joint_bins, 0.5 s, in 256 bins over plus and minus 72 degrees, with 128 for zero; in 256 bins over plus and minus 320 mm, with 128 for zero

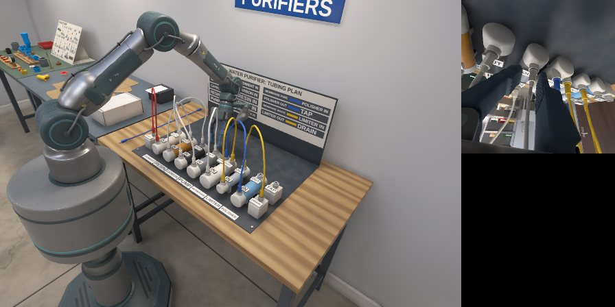R joints -4 50 85 -20 74 164, 556 -46 97, -43 -35 -83, 52 -85 9, 30. Torso joints 186. Base. Camera 56 -876 727, 46 68 -57, 84 -54 4

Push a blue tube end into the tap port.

122 129 111 138 143 103 84 128 128 128 128
